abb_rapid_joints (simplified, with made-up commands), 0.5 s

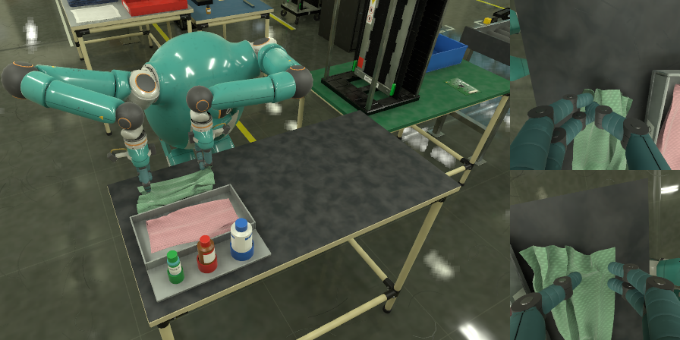R joints 81 119 -46 142 109 -76 -119, 328 -329 40, -1 0 -100, -98 20 1, 33, tips 0 -26 145, 12 25 147, -12 24 146. L joints 132 18 -74 92 -80 91 94, 366 -149 57, -2 0 -100, 99 -15 -2, 0, tips 0 -3 143, 12 -10 144, -12 -1 146. Torso joints 323. Base. Camera 1188 -483 798, -64 40 -66, 52 85 1
T_ROB_R: MoveAbsJ [81.4,119.2,-46.0,141.7,109.2,-76.3,-118.6], v10, fine, tool0;
T_ROB_R: g_MoveTo 32.8;
T_ROB_R: Set_thumb [0.0,-25.8,145.0];
T_ROB_R: Set_index [11.5,24.5,147.0];
T_ROB_R: Set_middle [-11.5,23.7,146.5];
T_ROB_L: MoveAbsJ [131.7,18.4,-73.7,92.2,-79.8,91.3,94.1], v10, fine, tool0;
T_ROB_L: g_MoveTo 0.0;
T_ROB_L: Set_thumb [0.0,-3.5,142.8];
T_ROB_L: Set_index [11.5,-10.4,144.5];
T_ROB_L: Set_middle [-11.5,-1.3,146.5];
Set_torso [322.6];
Set_base [0.0,0.0,0.0];

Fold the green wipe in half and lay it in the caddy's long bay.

T_ROB_R: MoveAbsJ [81.0,119.6,-46.5,142.4,108.7,-75.4,-119.0], v10, fine, tool0;
T_ROB_R: g_MoveTo 37.9;
T_ROB_R: Set_thumb [0.0,-29.7,145.0];
T_ROB_R: Set_index [11.5,28.5,146.0];
T_ROB_R: Set_middle [-11.5,28.7,146.5];
T_ROB_L: g_MoveTo 0.4;
T_ROB_L: Set_thumb [0.0,-13.3,137.1];
T_ROB_L: Set_index [11.5,-6.1,143.0];
T_ROB_L: Set_middle [-11.5,10.3,141.1];
Set_base [0.0,0.1,0.0];
